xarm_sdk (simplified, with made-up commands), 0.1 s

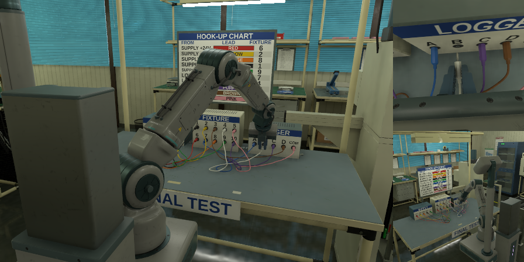R 705 -274 59, 50 -1 -86, -3 -100 0, 10. Base. Camera -499 -311 466, 93 26 -28, 27 -96 0
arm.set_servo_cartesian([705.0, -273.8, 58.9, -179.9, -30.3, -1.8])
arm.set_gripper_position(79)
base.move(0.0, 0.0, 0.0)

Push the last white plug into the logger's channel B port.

arm.set_servo_cartesian([708.0, -274.6, 59.8, -179.9, -30.3, -1.8])
arm.set_gripper_position(2)
base.move(0.1, 0.0, 0.0)
